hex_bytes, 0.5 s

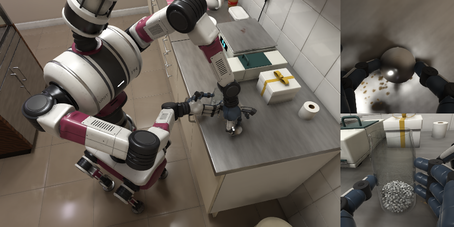R 183 791 682, 92 14 37, 37 0 -93, 54, tips 0 -39 144, 23 32 147, 0 33 147, -23 33 147. L 261 827 551, 27 95 -18, -56 0 -83, 46, tips 0 33 144, 23 -82 143, 0 -30 146, -23 -82 143. Camera 847, -3 79 61, 100 4 0

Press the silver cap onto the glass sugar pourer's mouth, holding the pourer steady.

7F4800807800800800B048008008008008008008008008008008008008AC7C05178168017B9BFC80080080080081E80E80080080080081E80E
